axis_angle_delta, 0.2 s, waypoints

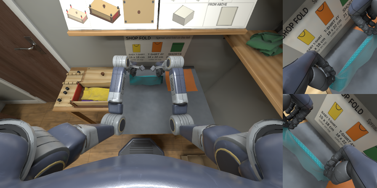R 593 -121 154, 0 0 -100, 96 27 0, 0, tips 16 32 124, 21 46 124, 7 44 124, -13 47 122, -28 49 109. L 596 54 154, 0 0 -100, -96 28 0, 0, tips 14 -34 123, 21 -45 124, 6 -44 124, -13 -47 122, -27 -49 109. Base. Head 0 60. Camera 101 0 724, 50 0 -87, 0 -100 0

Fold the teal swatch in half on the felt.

right position: -1.4 0.0 0.1; rotation: -0.22 0.92 0.33 0.2; thumb: 0.3 3.5 -1.7; index: -0.2 -1.8 -0.9; middle: -0.2 -0.7 -0.4; ring: 0.0 0.1 0.0; little: 0.0 0.0 0.0
left position: -1.4 0.1 0.2; rotation: 0.03 0.99 -0.15 0.1; thumb: 0.6 -3.1 -1.5; index: -0.4 1.7 -0.9; middle: -0.1 0.6 -0.4; ring: 0.0 0.0 0.0; little: 0.0 0.0 0.0
base: 0.0 0.0 0.0
